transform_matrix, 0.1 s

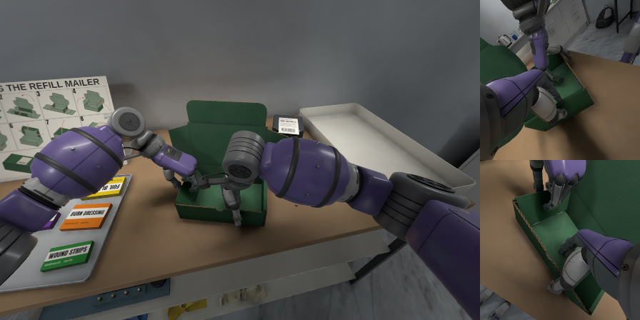R 451 -8 32, -34 -7 -94, 91 23 -35, 69, tips 15 5 124, 21 88 126, 4 89 125, -13 90 121. L 520 120 55, 0 -3 -100, 17 98 -2, 4, tips 15 -32 123, 16 -58 123, 7 -44 66, -10 -41 58. Base. Head -4 42. Camera 166 -6 474, 74 -5 -67, -7 -100 0
right matrix: -0.243 0.908 -0.341 0.451 0.970 0.232 -0.075 -0.008 0.011 -0.349 -0.937 0.032; gripper: 0.069; thumb: 0.015 0.005 0.124; index: 0.021 0.088 0.126; middle: 0.004 0.089 0.125; ring: -0.013 0.090 0.121
left matrix: -0.985 0.171 0.001 0.520 0.171 0.985 -0.025 0.120 -0.005 -0.025 -1.000 0.055; gripper: 0.004; thumb: 0.015 -0.032 0.123; index: 0.016 -0.058 0.123; middle: 0.007 -0.044 0.066; ring: -0.010 -0.041 0.058
base: 0.000 0.000 0.000
head: -0.070 0.733

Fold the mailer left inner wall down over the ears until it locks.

right matrix: -0.244 0.893 -0.378 0.448 0.970 0.225 -0.095 -0.009 0.000 -0.390 -0.921 0.018; gripper: 0.078; index: 0.024 0.107 0.123; middle: 0.005 0.089 0.126; ring: -0.013 0.089 0.121
left matrix: -0.985 0.171 0.002 0.522 0.171 0.985 -0.016 0.122 -0.004 -0.016 -1.000 0.054; gripper: 0.000; thumb: 0.020 -0.057 0.113; index: 0.018 -0.044 0.117; middle: 0.007 -0.044 0.063; ring: -0.010 -0.042 0.056
